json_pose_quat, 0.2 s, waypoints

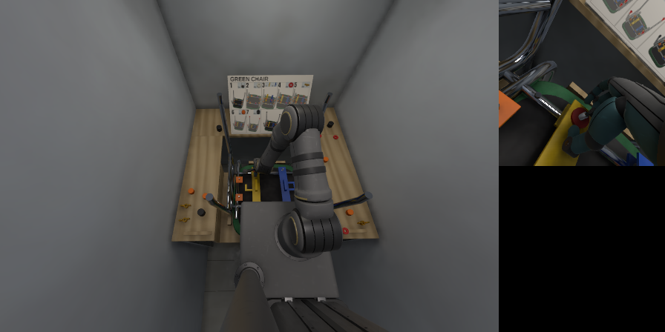R 412 128 96, -13 11 -98, 99 -1 -13, 26, tips 13 13 90, 13 67 91, 5 36 61. Base. Head 0 62. Camera 4 159 913, 47 0 -88, 0 -100 0
{"arm": {"position": [0.412, 0.128, 0.096], "rotation": [0.087, -0.711, -0.698, 0.008], "gripper": 0.026, "thumb": [0.013, 0.013, 0.090], "index": [0.013, 0.067, 0.091], "middle": [0.005, 0.036, 0.061]}, "base": [0.000, 0.000, 0.000], "head": [-0.002, 1.082]}

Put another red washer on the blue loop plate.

{"arm": {"index": [0.013, 0.065, 0.092], "middle": [0.005, 0.036, 0.062]}}
